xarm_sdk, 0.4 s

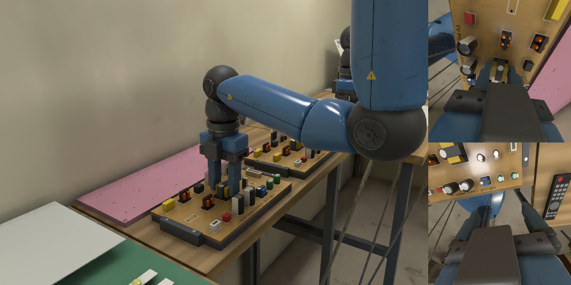R 230 -250 94, 0 0 -100, 0 -100 0, 94. L 349 171 34, 0 0 -100, 100 0 0, 39. Camera -67 723 382, 59 -74 -34, -79 -61 -4
right.set_servo_cartesian([230.3, -250.3, 93.7, 180.0, 0.0, 0.0])
right.set_gripper_position(850)
left.set_servo_cartesian([349.5, 171.2, 33.8, -179.9, -0.1, 90.1])
left.set_gripper_position(352)

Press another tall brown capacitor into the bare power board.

right.set_servo_cartesian([230.2, -250.1, 93.5, 180.0, 0.0, 0.0])
left.set_servo_cartesian([352.6, 168.7, 64.0, -180.0, -0.1, 90.1])
left.set_gripper_position(216)
